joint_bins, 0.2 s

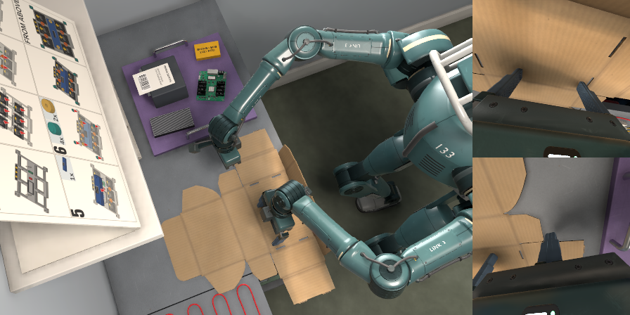R joints 103 21 -122 59 -64 72 22, 604 -187 858, 3 2 -100, 15 -99 -2, 0. L joints 92 14 -100 81 -102 75 -108, 544 25 837, 26 1 -96, -4 100 0, 109. Torso joints 306. Base. Camera 688 388 2301, -7 -37 -93, -95 30 -4

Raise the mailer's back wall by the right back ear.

117 117 127 104 131 134 131 0 128 128 128 128 128 128 128 255 128 128 128 128
